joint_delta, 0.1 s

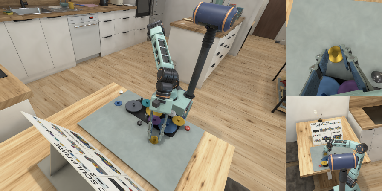R joints -116 -26 -86 115 139 -44 28, 512 136 810, 43 17 -89, 35 -94 -1, 34. Torso joints 55. Base. Camera 931 282 1372, -69 -38 -61, -54 84 9

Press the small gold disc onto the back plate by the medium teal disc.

R492500487509493513506500
